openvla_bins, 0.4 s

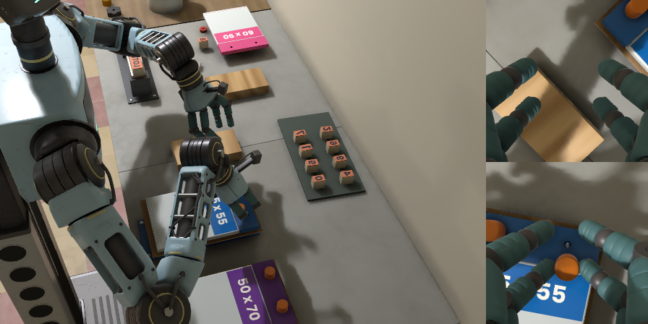R 6 89 1284, 38 47 80, 47 64 -61, 18, tips 19 -17 131, 19 17 131, -19 17 131, -19 -17 131. L -61 -76 1398, 41 77 50, -46 64 -61, 46, tips 18 31 131, 19 -31 131, -19 -31 131, -19 31 132. Base. Camera 1101, 0 -69 -73

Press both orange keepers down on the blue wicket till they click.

140 126 135 128 128 128 42 128 128 128 128 128 128 128 128 128 128 128 128 128 128 128 128 128 128 106 128 128 128 128 128 128 128 128 128 128 128 128 128 128 128
